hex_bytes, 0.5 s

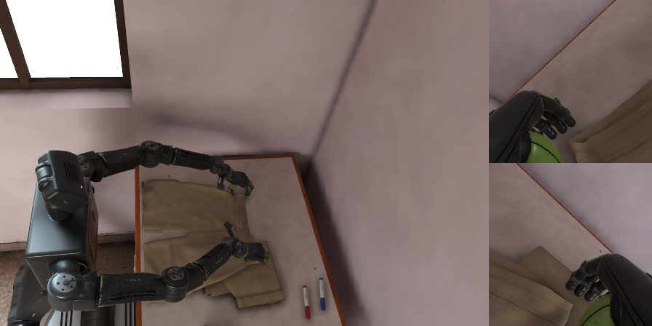R 242 1609 821, 9 100 4, 95 -9 31, 53, tips 15 12 124, 21 80 125, 4 80 125, -12 81 121, -28 81 110. L 190 1640 1162, 11 99 0, -99 11 -2, 53, tips 15 -12 124, 21 -81 125, 4 -80 125, -13 -79 122, -28 -82 110. Base. Camera 1673, 10 77 63, 99 -13 0

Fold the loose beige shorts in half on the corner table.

7FA8257E08008008007388008008008008008008008008008008008008008008007FA7E27D680080080073A8008008008008008008008008007FF7F47FF800800800800800800
